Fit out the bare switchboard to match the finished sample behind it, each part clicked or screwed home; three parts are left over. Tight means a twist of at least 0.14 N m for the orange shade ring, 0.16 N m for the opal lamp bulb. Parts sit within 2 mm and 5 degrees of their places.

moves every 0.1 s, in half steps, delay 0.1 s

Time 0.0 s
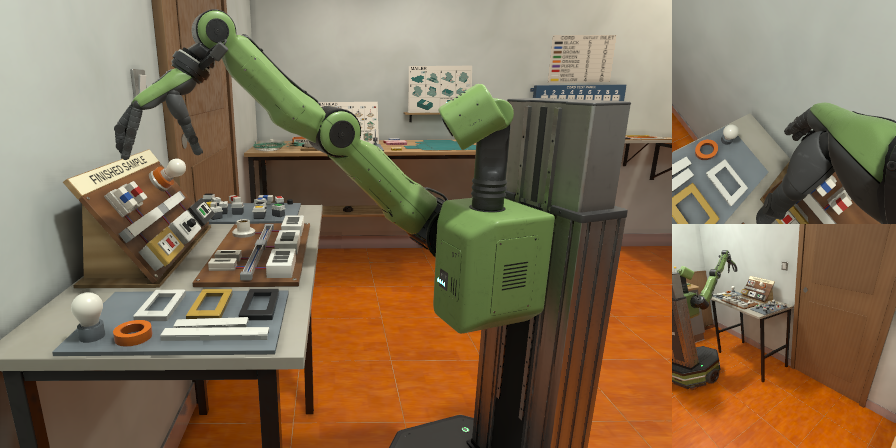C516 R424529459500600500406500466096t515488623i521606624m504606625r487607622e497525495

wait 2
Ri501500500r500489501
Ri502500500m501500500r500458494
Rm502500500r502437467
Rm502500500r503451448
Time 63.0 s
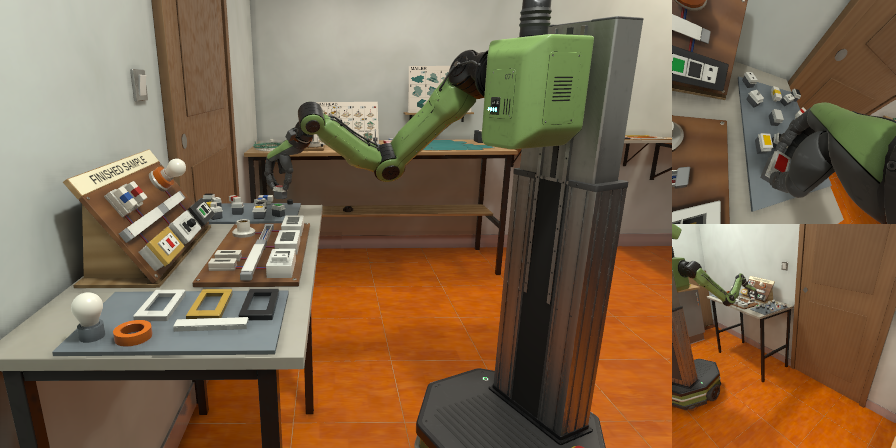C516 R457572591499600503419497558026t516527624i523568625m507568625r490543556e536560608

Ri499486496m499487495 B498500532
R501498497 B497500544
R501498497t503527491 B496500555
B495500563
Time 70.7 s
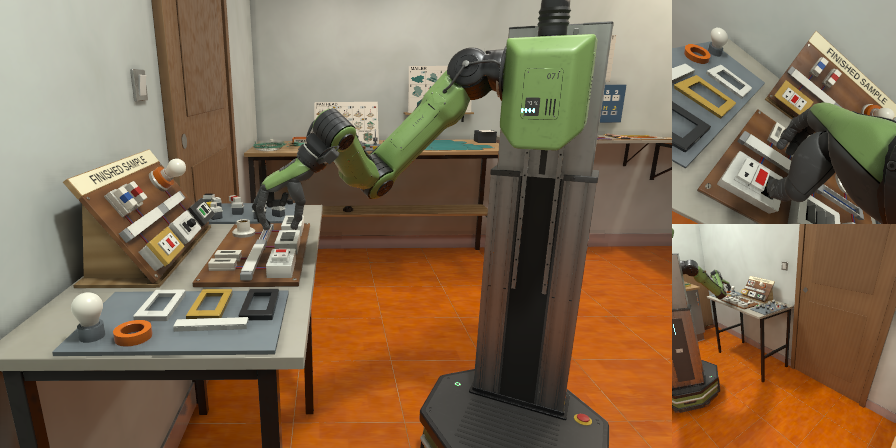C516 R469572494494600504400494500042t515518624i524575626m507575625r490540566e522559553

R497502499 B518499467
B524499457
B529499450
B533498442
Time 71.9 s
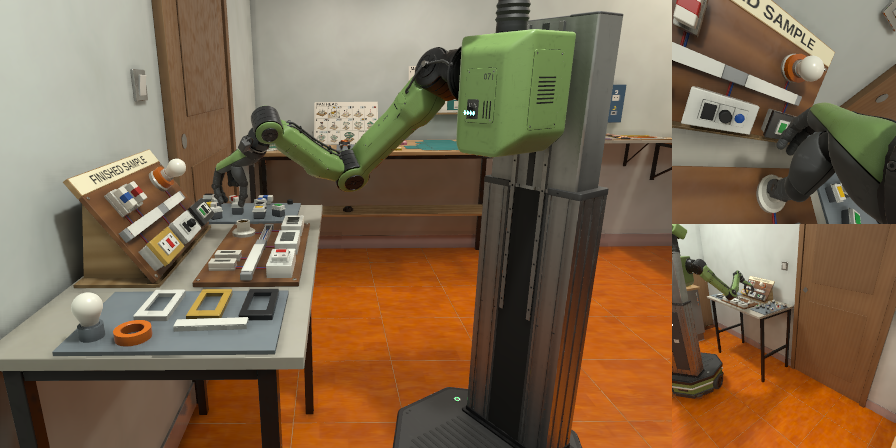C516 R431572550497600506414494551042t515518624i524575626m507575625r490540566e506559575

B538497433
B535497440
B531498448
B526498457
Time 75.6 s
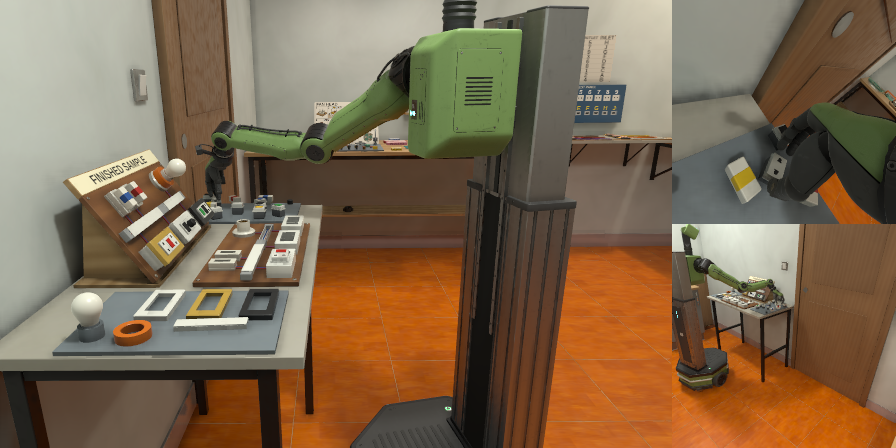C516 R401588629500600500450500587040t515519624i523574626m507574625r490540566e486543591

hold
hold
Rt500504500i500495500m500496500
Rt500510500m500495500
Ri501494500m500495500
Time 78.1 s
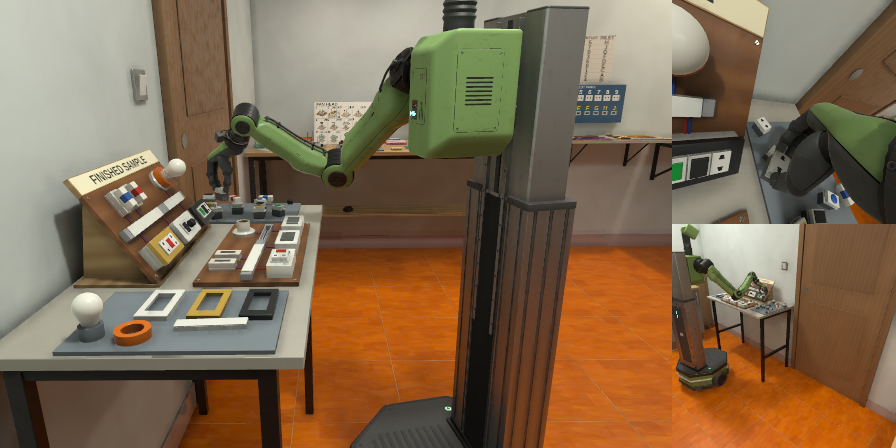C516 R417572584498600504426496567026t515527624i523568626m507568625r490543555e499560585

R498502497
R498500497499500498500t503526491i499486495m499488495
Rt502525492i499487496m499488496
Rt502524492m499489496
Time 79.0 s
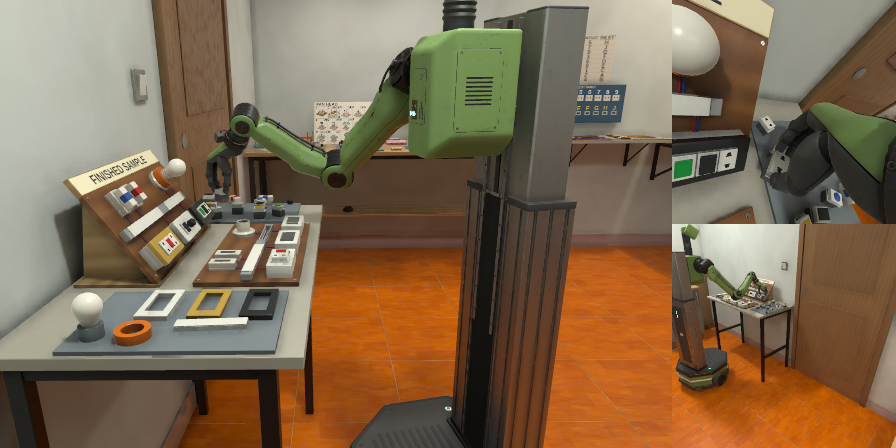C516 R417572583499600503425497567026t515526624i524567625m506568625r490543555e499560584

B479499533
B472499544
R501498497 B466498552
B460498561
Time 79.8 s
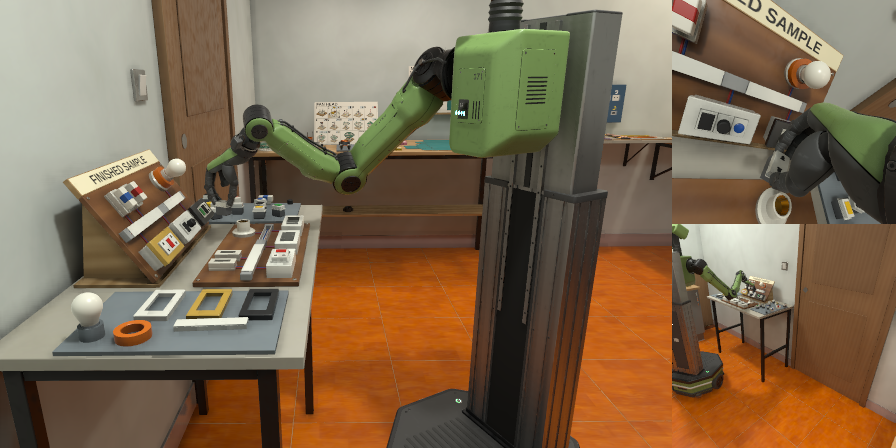C516 R428572543498600502409497541026t515526624i524567625m506568625r490543555e506560569

B451496577
B453497573
B456497567
R498500501 B460497563
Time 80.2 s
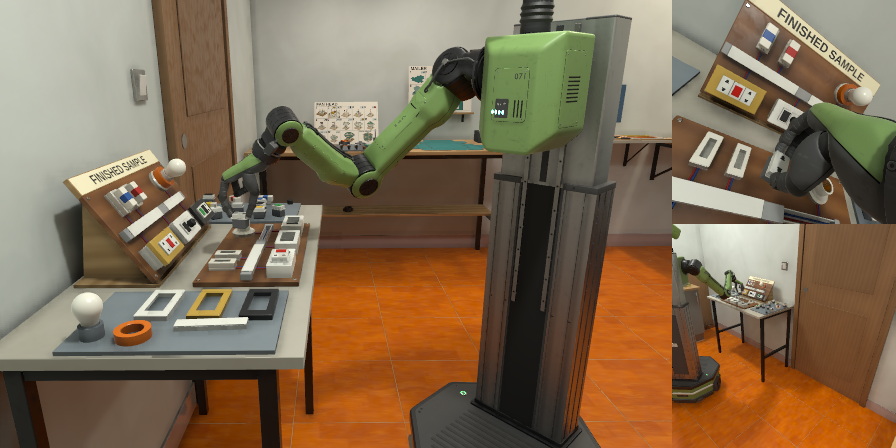C516 R445572516497600502402497518026t515526624i524567625m506568625r490543555e515560559

B465498555
B471498544
R498502501 B477499535
B484499524
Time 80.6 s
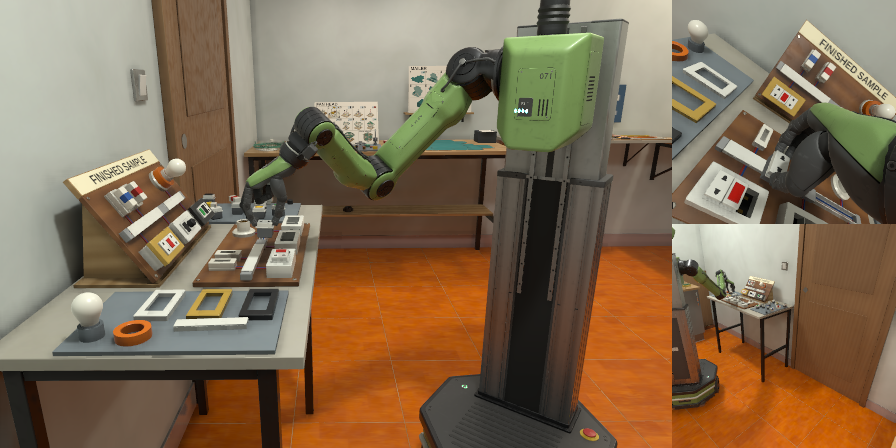C516 R462572499497600501400497501026t515526624i524567625m506568625r490543555e523560553

B492499514
R497500499500502500500
R497502499
R500502500500500500500
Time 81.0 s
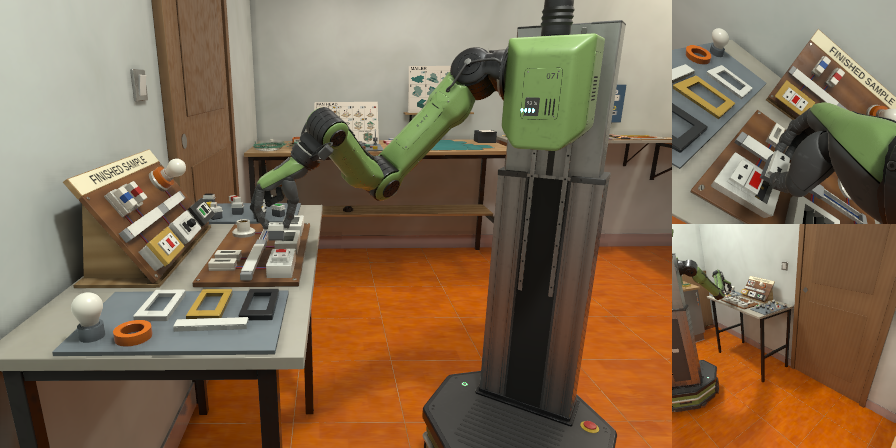C516 R466572496497600501400497497026t515526624i524567625m506568625r490543555e525560552

hold
hold
hold
R499500498
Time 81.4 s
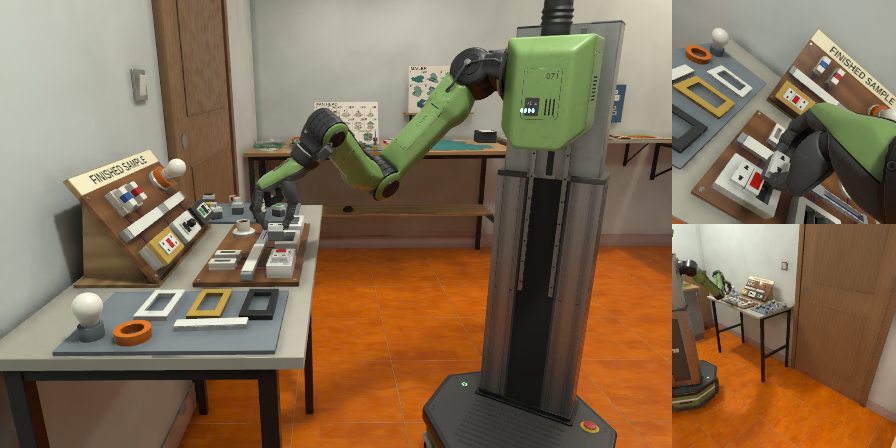C516 R466572495497600501400497497026t515526624i524567625m506568625r490543555e525560552

hold
hold
hold
R509504516500504500500 B500500500
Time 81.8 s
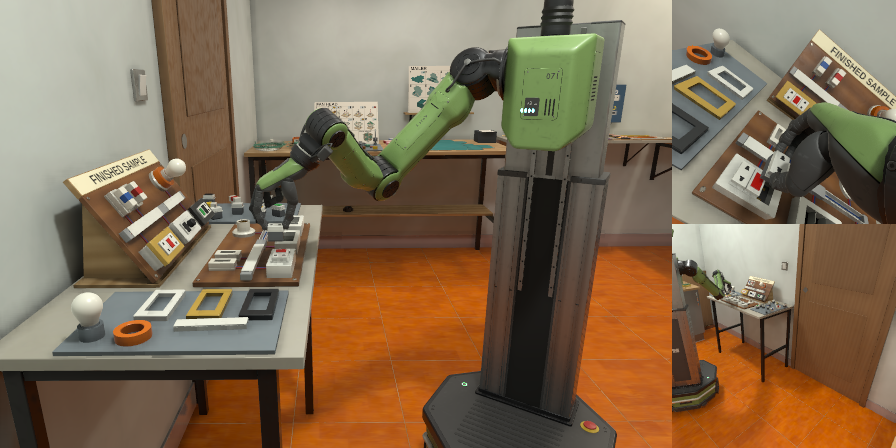C516 R466572495497600501400497497026t515526624i524567625m506568625r490543555e525560552

R515510529503508501500
R514520527502508499500
R507526514
R503518505
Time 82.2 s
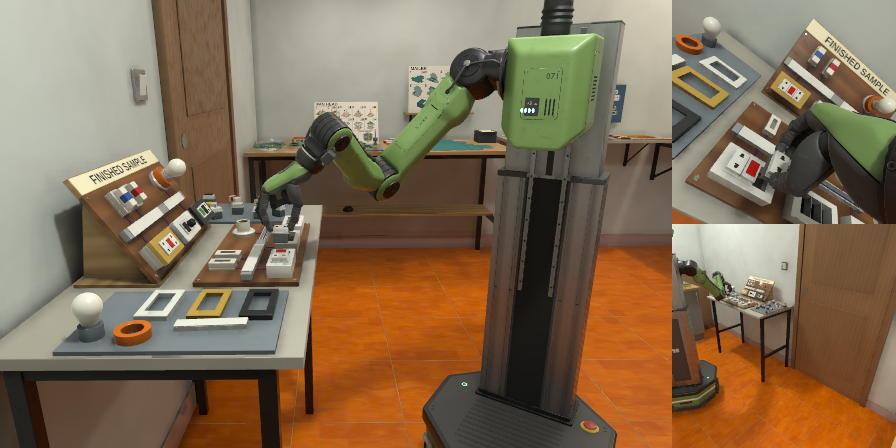C516 R469576500497600502400497502026t515526624i524567625m506568625r490543555e526562556

R501506502
R500500500
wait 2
R500502500
R500506500
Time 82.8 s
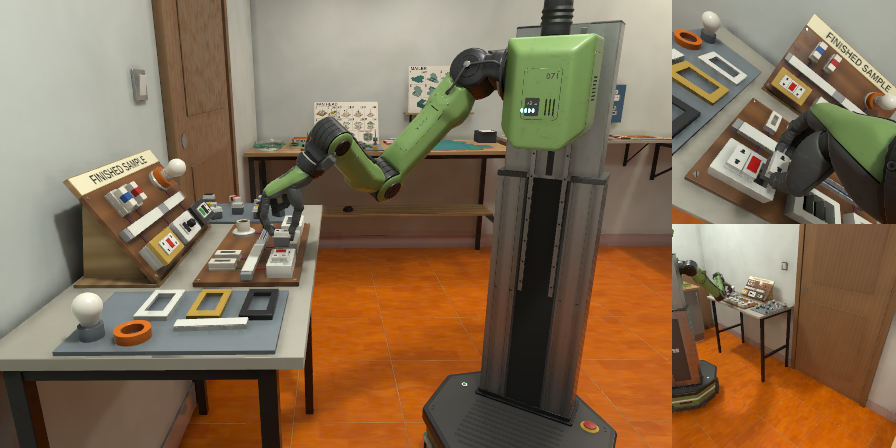C516 R469577500497600502400497502026t515526624i524567625m506568625r490543555e527562557

R500510500
R500514500
R500516500
R500516500
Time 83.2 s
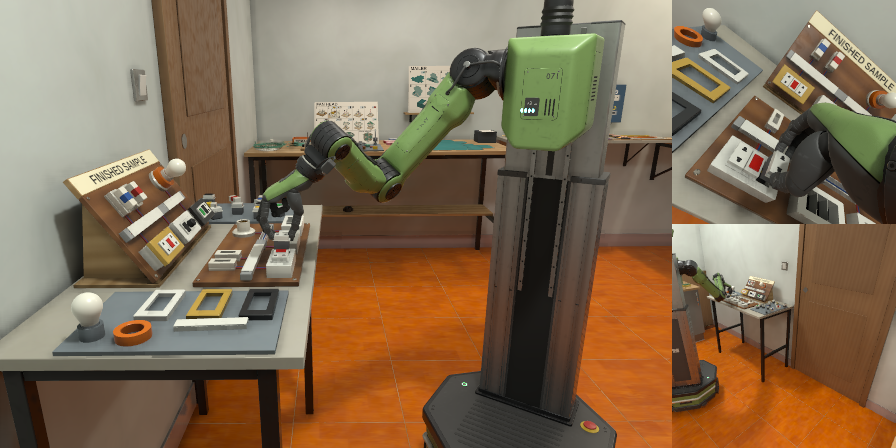C516 R469580500498600502400498502026t515526624i524567625m506568625r490543555e528563558

R500514500
R500512500500500500500
R500510500
R500508500
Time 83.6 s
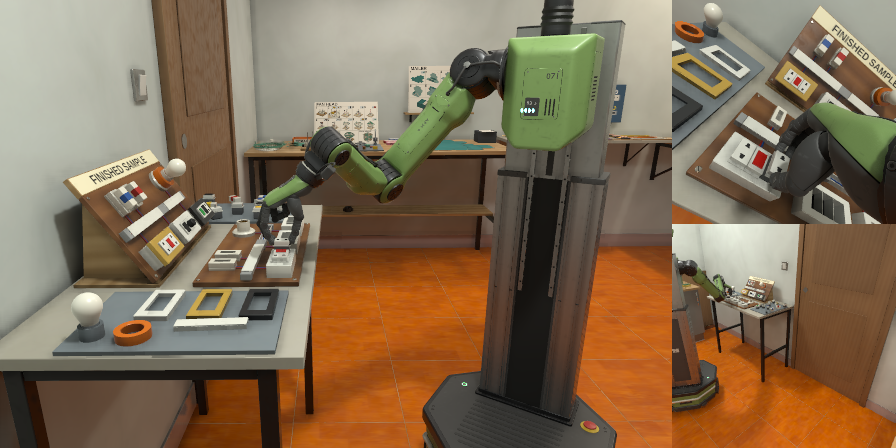C516 R469583500498600502400498501026t516526624i524567625m506568625r490543555e528564559

R500504500
R500502500500500500500
hold
hold
R500506500
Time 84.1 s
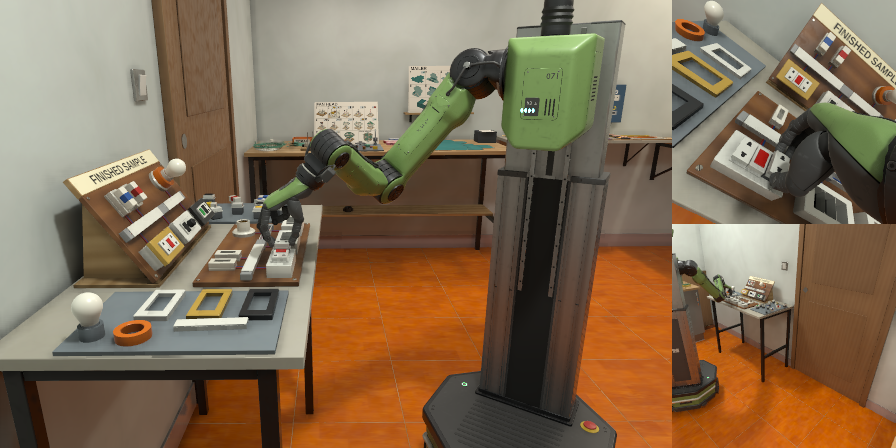C516 R469584500498600502400498501026t516526624i524567625m506568625r490543555e529564559

R500514500
R500518500
R500518500500500500500
R500518500
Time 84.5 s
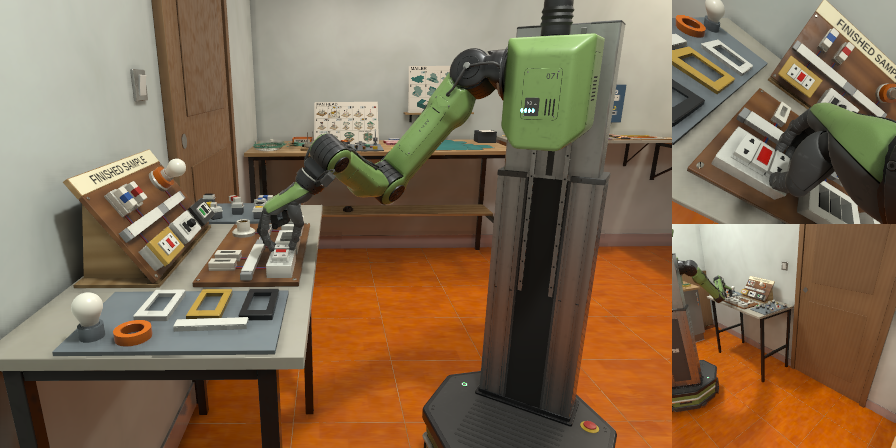C516 R469587500499600501400499501026t516526624i524567625m506568625r490543555e530565559

R500520500500500500500
R498526501499500498500
R498532501t503528490i497485496m500488496
R498532501t503530489i498485495m499486495
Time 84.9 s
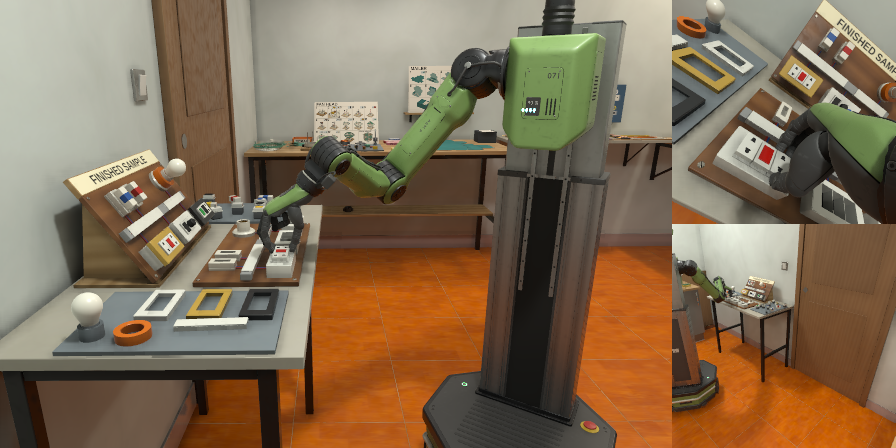C516 R469587500497600500400497501026t515526624i524567625m506568624r490543555e530565560

R498530501t503532488i498483495m499485495
R499520503t504535486i498482494m499484494
R499510503t504536485i498482494m500483494
R499500503503500498500
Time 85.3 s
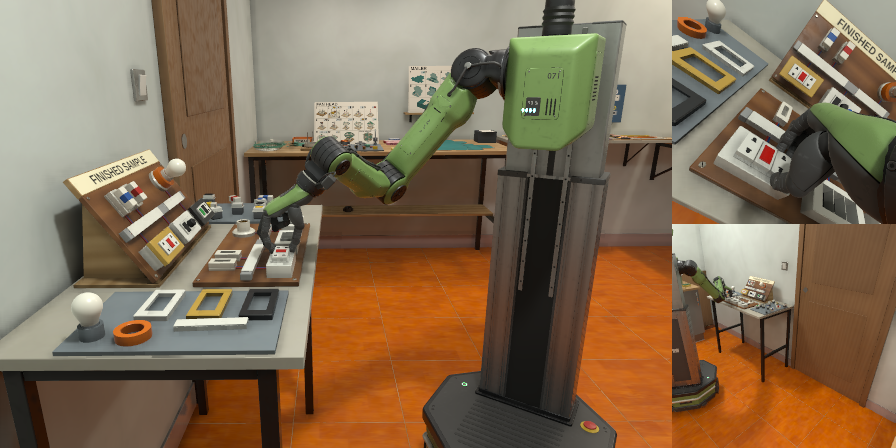C516 R469587500498600500400498501026t515527624i523567625m505568624r490543555e530565560

R499494503t504535486
R498492501t504533487i498483495m499484494
Rt503531488i498484495m499485494
R500494500498500501500t503528490i498486496m499487495
Rt502525491i499487496m500488495
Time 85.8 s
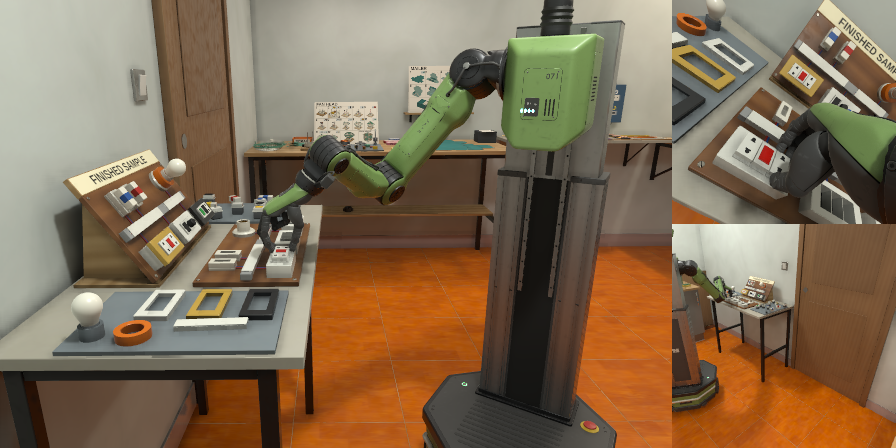C516 R469587500499600502400499501026t515526624i523567625m506567625r490543555e530565559

Rt502524493i499488497m500489496
Rt501518495i499491498m500492497
R500498500t500506499i499497499m500497499
R501502502t500499500i499501500m499501500
R501500502t500499500i500502500m499502500
R501494502t500498500i500503500m500503500
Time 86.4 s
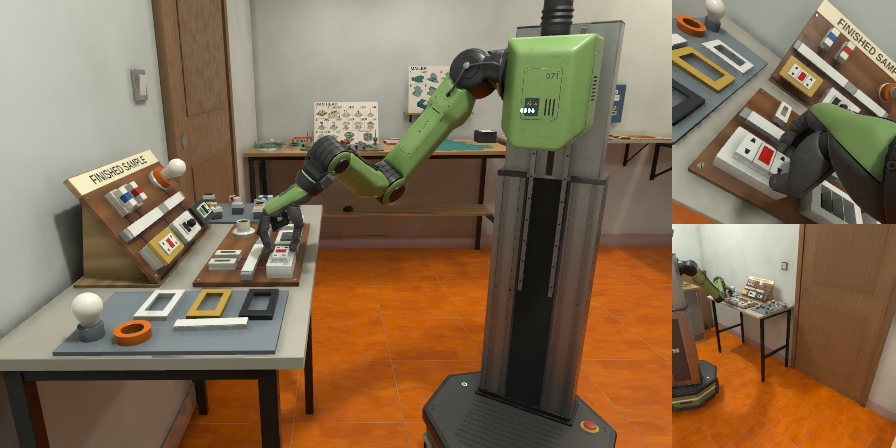C516 R469587500498600501400498501029t515524625i523568626m506568625r490543555e530565560

R500472500503500501500t500497500i500504500m500504500
R497448499t500493500i500506500m500506500r500498505
R487436495502502503500t500495500m500504500r500499505
R473436492r500499505
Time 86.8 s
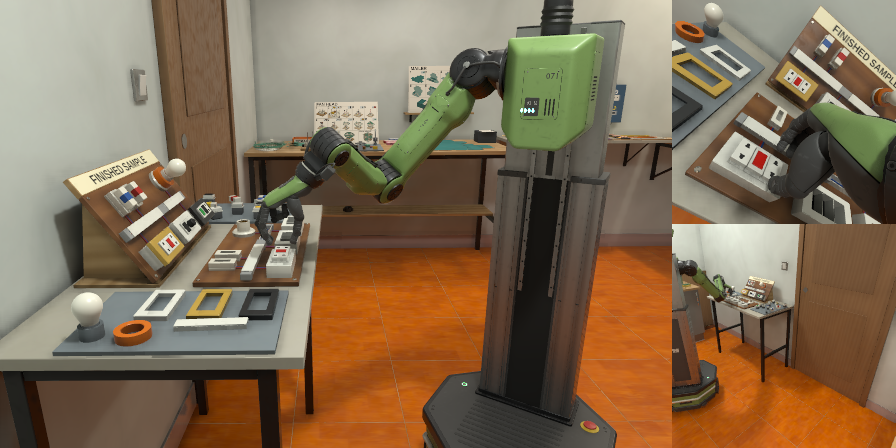C516 R468581500497600502400497501038t515521625i523573626m506573625r490542557e528563558

R447454486502502499500r500499506
R426474480501504497500m501500500
R430486483r500499504
R448490487499500498500t500501500
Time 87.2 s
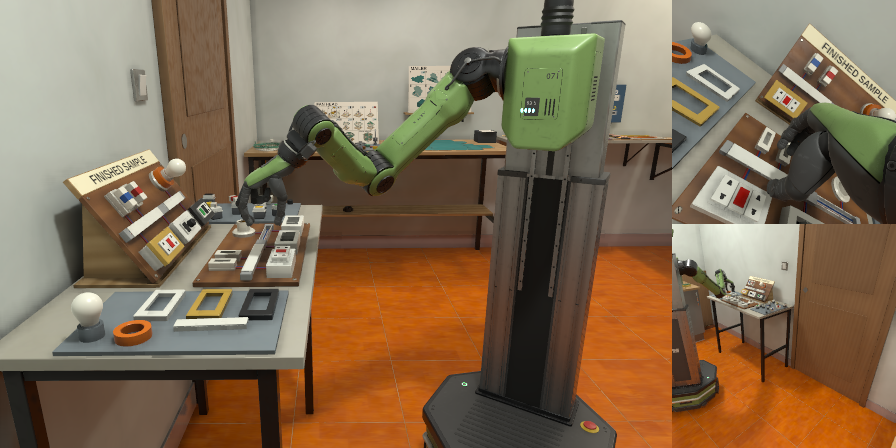C516 R457571497498600503400498503043t515518625i523576626m506575625r490540564e521556550

R474494494
hold
hold
B500500499
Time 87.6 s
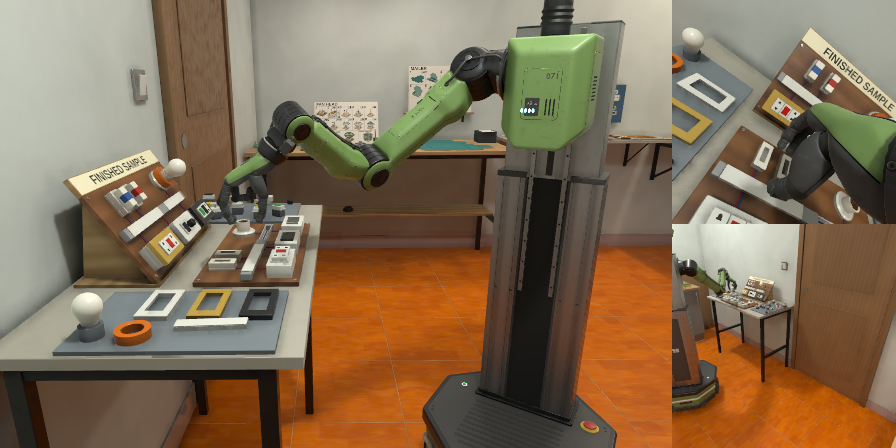C516 R451569495499600503400499503042t515518625i523576626m507575625r490540566e518552546

B499500493
B499500481
R499500503500502500500 B498500466
R498500504 B496500453
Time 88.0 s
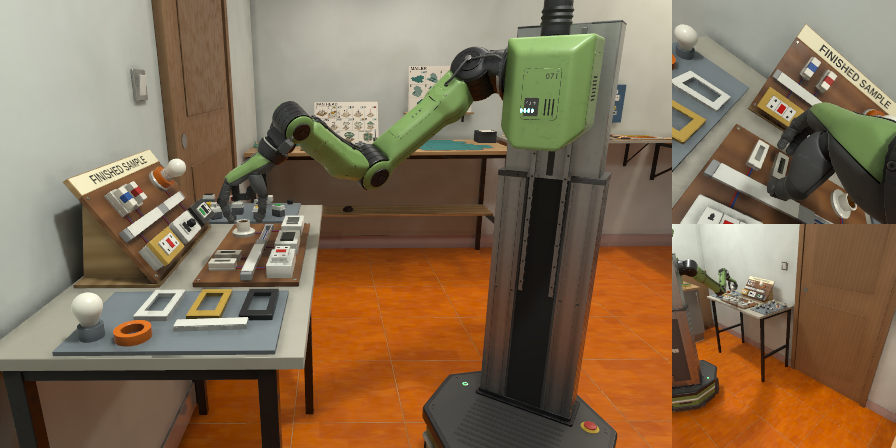C516 R450569500499600503400499506042t515518625i523576626m507575625r490540566e519552549

B495500443
R501498502 B495500435
B495500429
R500500500 B494500426
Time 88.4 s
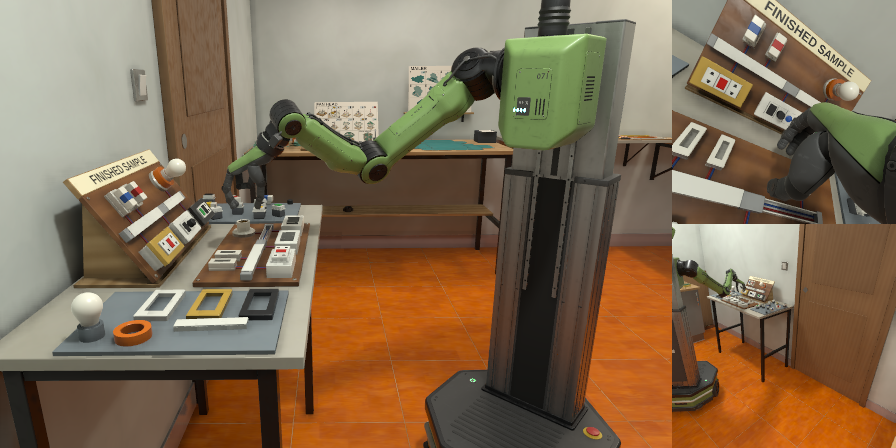C516 R445569532499600503403499523042t515518625i523576626m507575625r490540566e521552568

B494500426
B494500428
B495500433
B496500441
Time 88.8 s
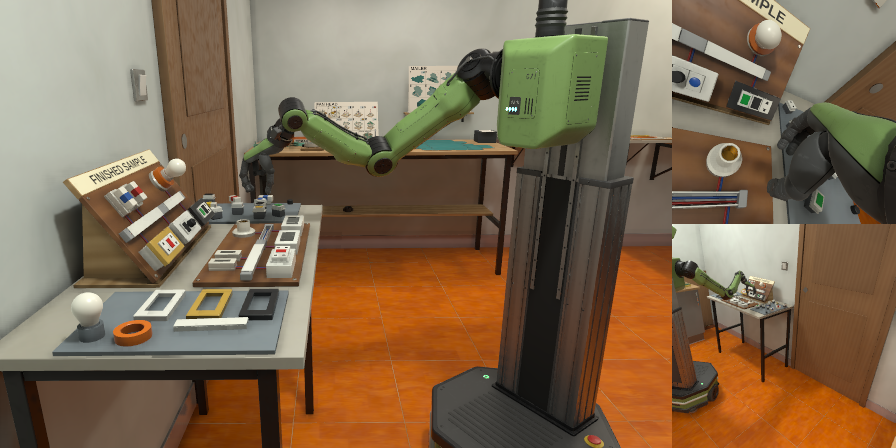C516 R447569575500600503410499544042t515518625i523576626m507575625r490540566e529552593

B496500451
R501500497 B497500464
B498500477
hold
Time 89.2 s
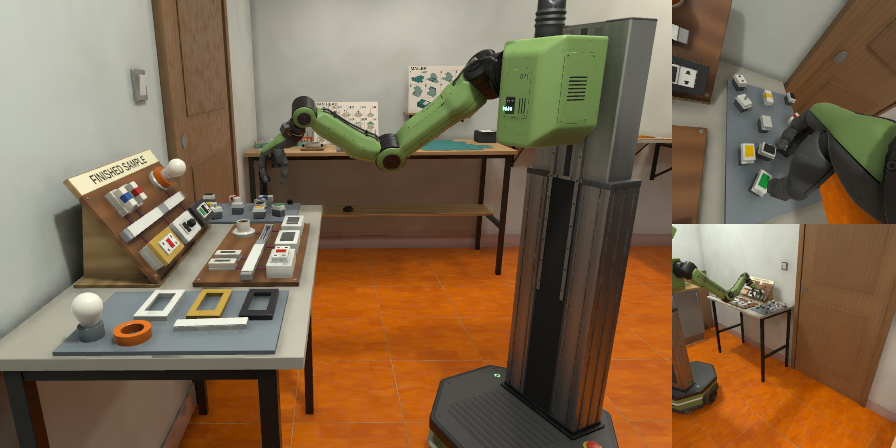C516 R453569603500600503418499557042t515518625i523576626m507575625r490540566e538552609

R498500497
hold
hold
hold
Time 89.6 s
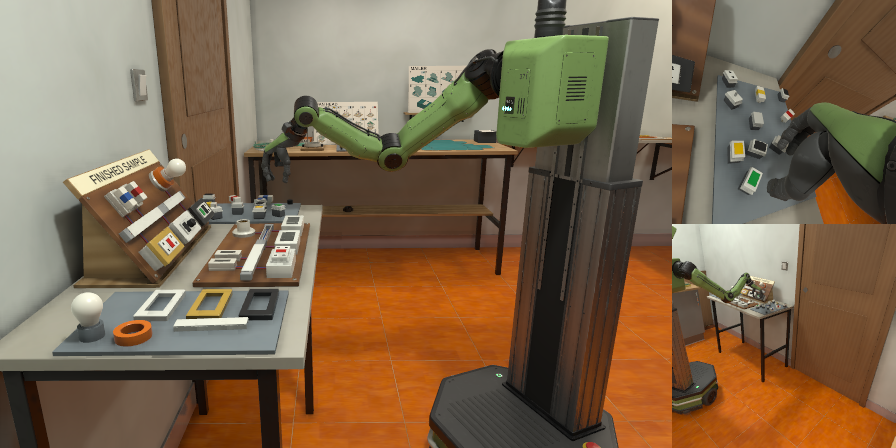C516 R454569605500600502419499558042t515518625i523576626m507575625r490540566e539552610

hold
R498532497498500501500
R497564495
R499578496497498499500
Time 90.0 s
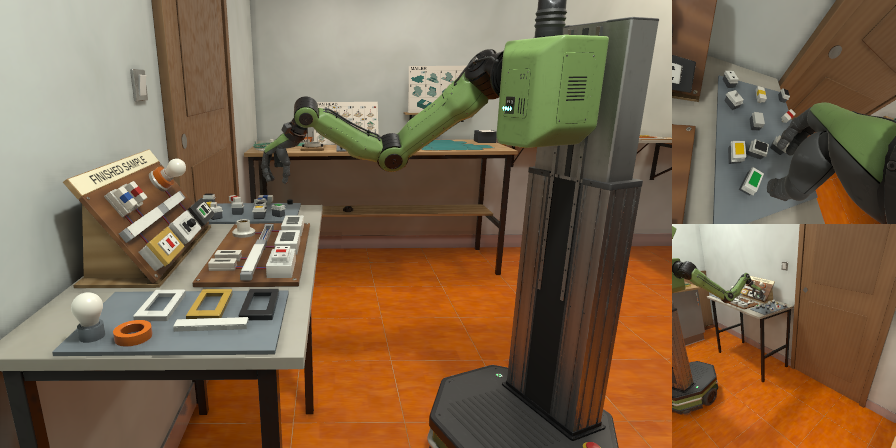C516 R454572605500600502419499558042t515518625i523576626m507575625r490540566e539553610

R498574497497498499500
R499558498
R502536499498500501500
R502516499
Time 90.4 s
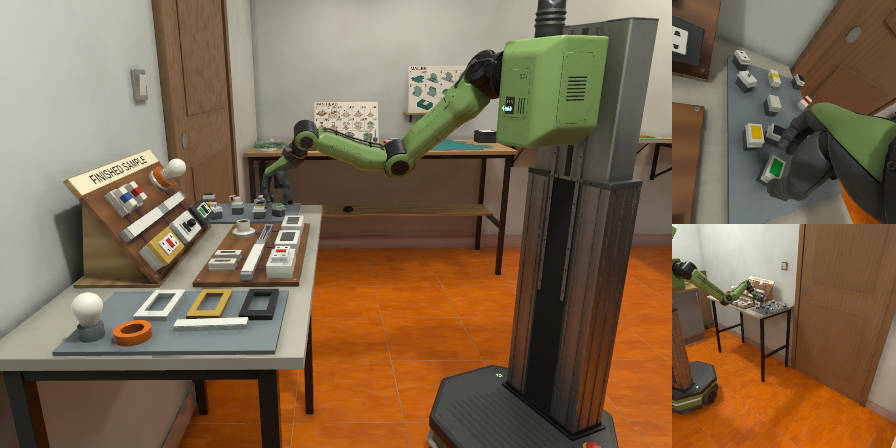C516 R453587604501600500418501557042t515518625i523576626m507575625r490540566e543557609

hold
hold
Rt500505500i500495500m500496500
Rt500508500i500491500m500492500
R500500500t501512498i500494499m500494499r500500499
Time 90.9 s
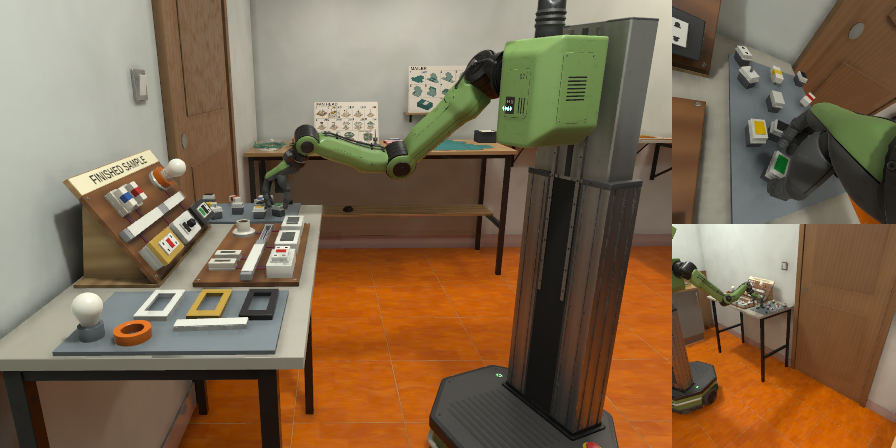C516 R454589604500600499418500557040t515520625i523574626m507574625r490540566e544558610

Rt500502500i500497500m500497500r500501500
Rt500506499i500495499m500496499
Rt502522494i499486497m499488496r500500498
Rt504538484i498480493m499482492r500500497
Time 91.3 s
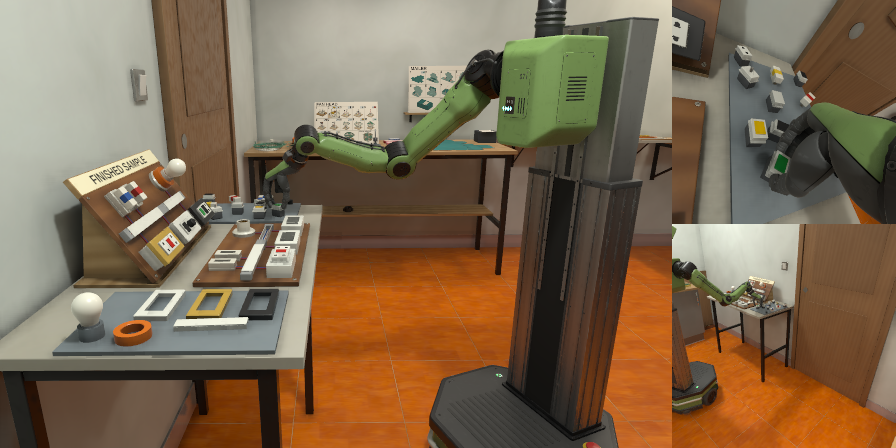C516 R454589604500600499418500557029t515525624i524569626m507569625r490541566e544558610

Rt505542480i497479492m499480491r500500497
R500494500t505540482r500500497
R499468498t505538483i497479493m499481492r500500497
R499438496503498501500t504535485i498480494m498482493r500500497
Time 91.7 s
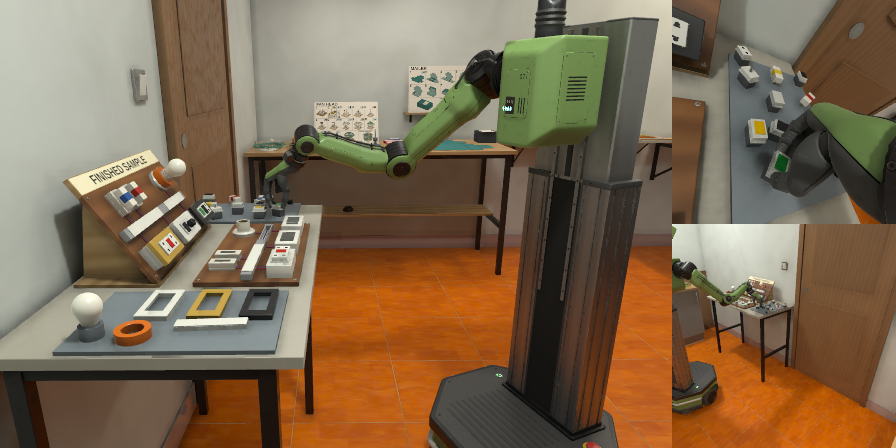C516 R454589604500600500418500557025t515527624i523567625m507568625r490541562e544558610

R504422478503492501500t504531488i498483495m498484494r500500497
R511426456503484501500t503527490i498485495m499486495r500501497
R521454420503468501500t503524492i498486496m500488496
R529484390503456501500t502522493i499487496r500501498
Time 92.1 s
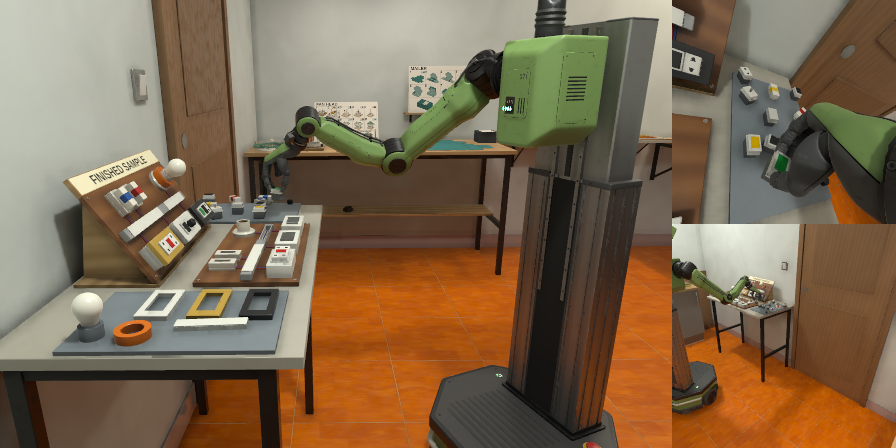C516 R454574600499600501415499552026t515527624i523568626m506568625r490541558e541556608

R536500379500454500500t502521494i499488497m500489497r500501498
R537502378497454499500t502520494m500490497
R538504382497458499500r500501499
R538512389496462501500t502521494i499489497
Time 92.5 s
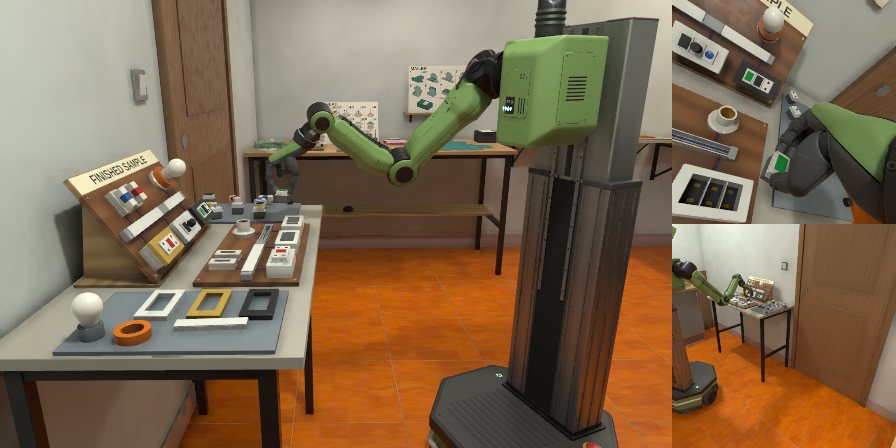C516 R462572575498600502402498521027t515526624i524567625m507568625r490542556e544562597

R527532423496474501500t502523493i499487497m499489496
R515546458497486499500t503525492i498487496m499488495
R505534482
R502512492
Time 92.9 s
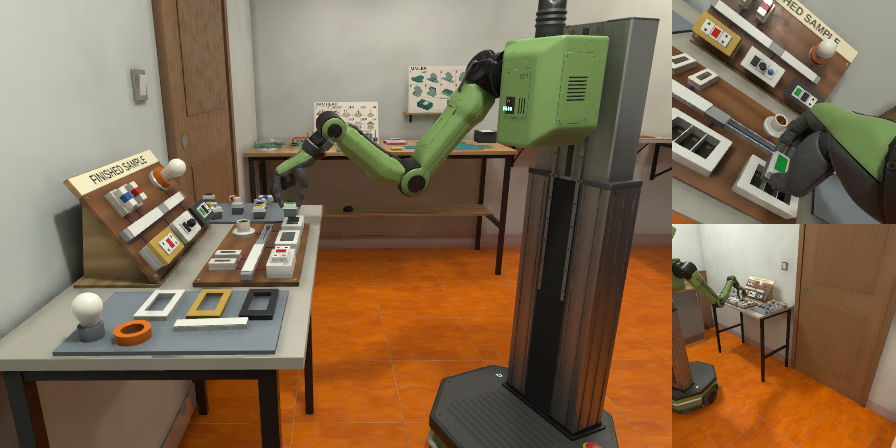C516 R468578559498600499400498501026t515526624i524567626m506568625r490543555e550567588

R501502497500500500500
R502500499500500500500t502527491i499486496
hold
R501502502502498499500
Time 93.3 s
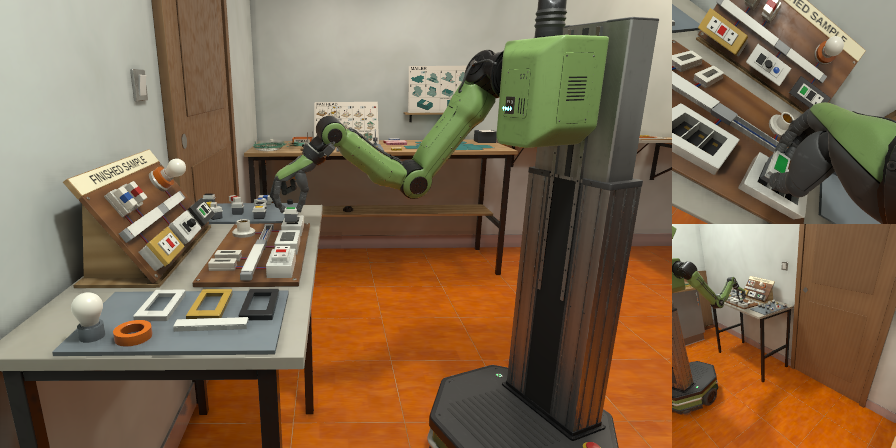C516 R468580558498600499400498500026t515526624i523567625m506567625r490543555e551568587

R501504502503498498500m500488495
R501506502503498498500
R500508500
R500508500
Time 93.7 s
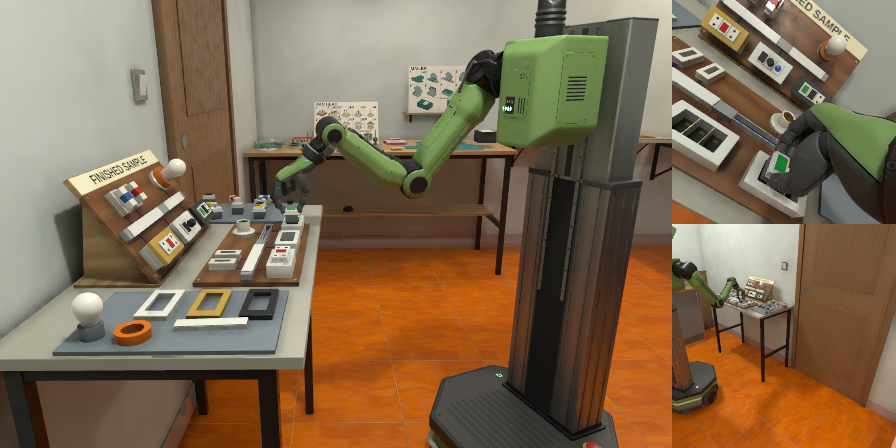C516 R468581558499600500400499498026t515526624i524567625m507567625r490543555e551568587

R500508500
R500510500t503526492i498487496m499488496
R500510500
hold
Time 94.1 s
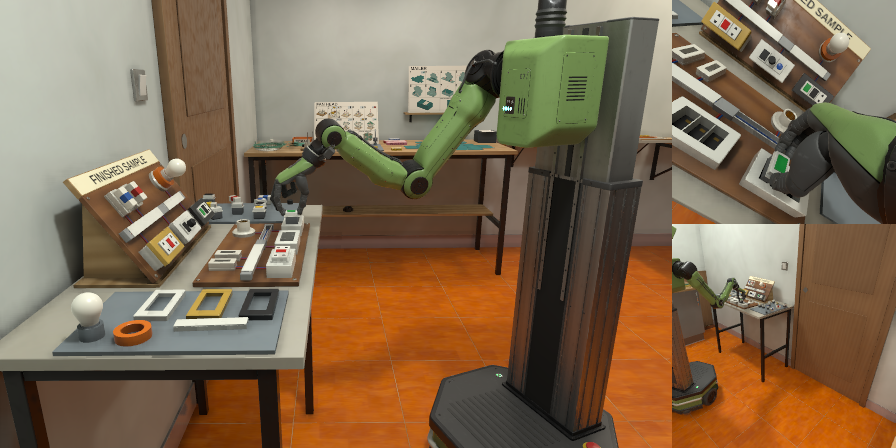C516 R468582558499600500400499498026t515526624i524567625m507567625r490543555e552568587

hold
R500506500
R500502500
R499502503
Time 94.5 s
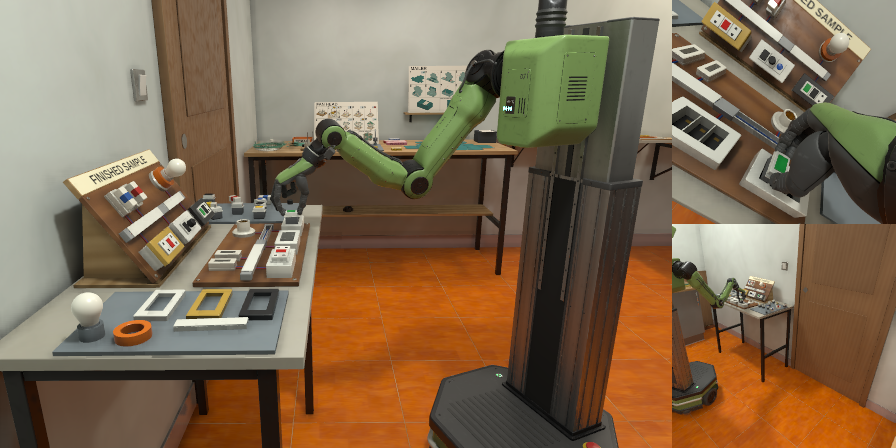C516 R468582558499600500400499498026t515526624i524567625m507567625r490543555e552568587

R501504504
R499504503
R497504499
R496504498
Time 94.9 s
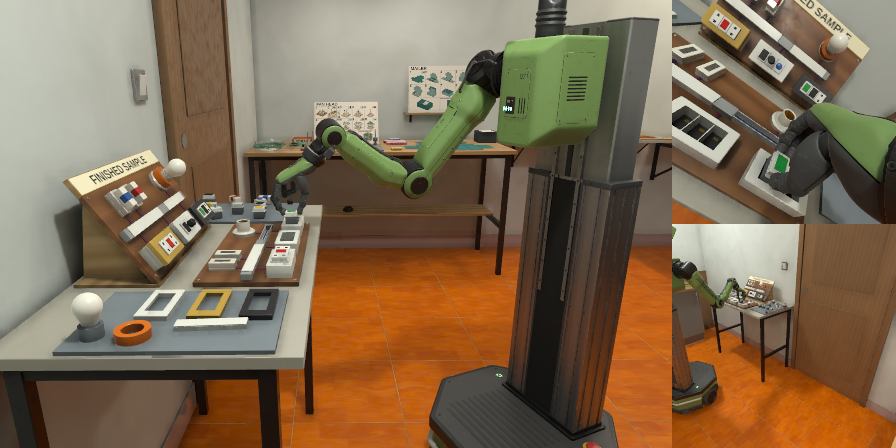C516 R468582559499600501400499498026t515526624i524567625m507567625r490543555e552568587

R498504497
R499504496
R501504497500500500500
R502502499
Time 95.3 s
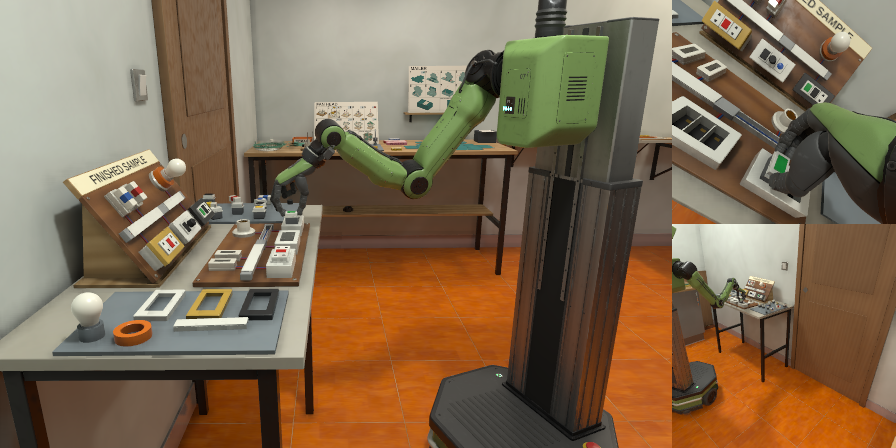C516 R468583558500600500400500498026t515525624i524567625m507567625r490543555e551568587

R504500499
R504500502t503525492m499489496
R502500503
R499500503
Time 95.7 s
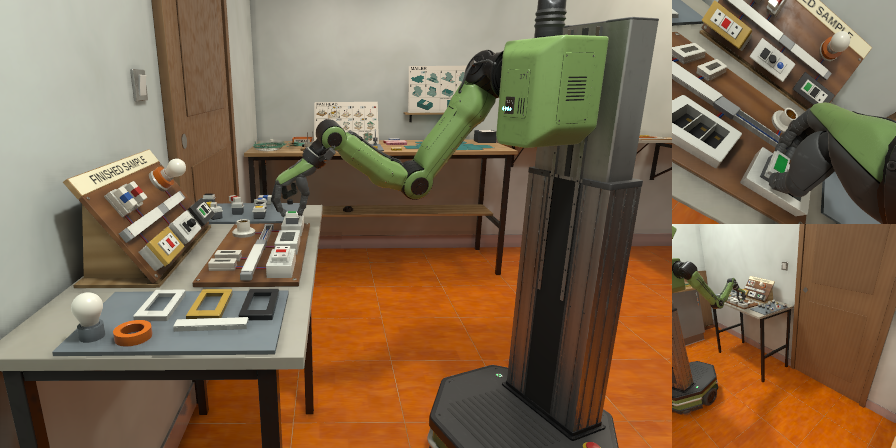C516 R468583558500600500400500498026t516526624i524567625m506567625r490543555e552569587

R497500502
hold
R496500501
R499500498
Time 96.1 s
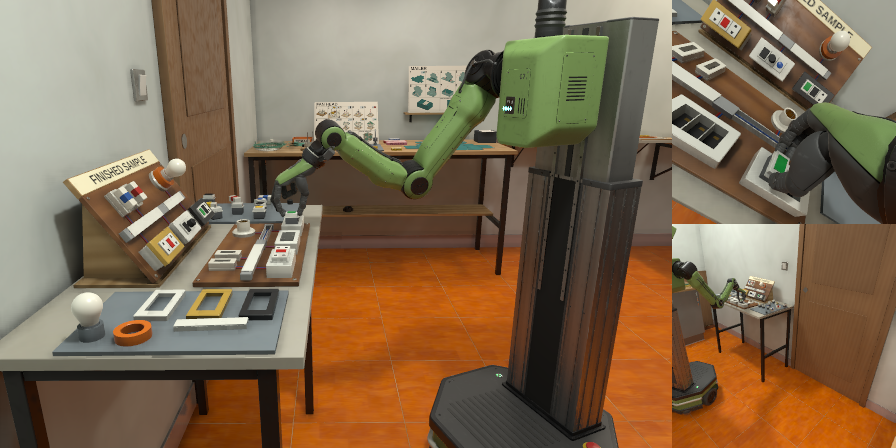C516 R468583559500600501400500498026t516526624i524567625m506567625r490543555e552568587

hold
R500504500
R500504500
hold
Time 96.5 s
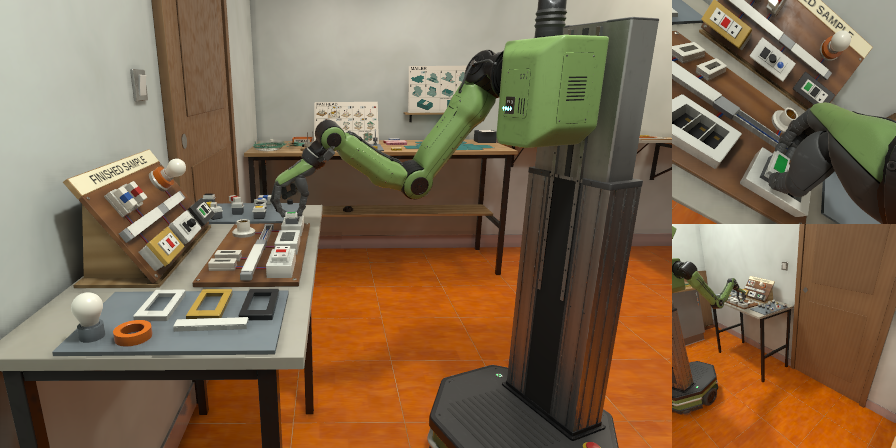C516 R468583558500600500400500498026t516526624i524567625m506567625r490543555e552568587

Rt501525492
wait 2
R500508500
R500516500
R500520500
R500520500
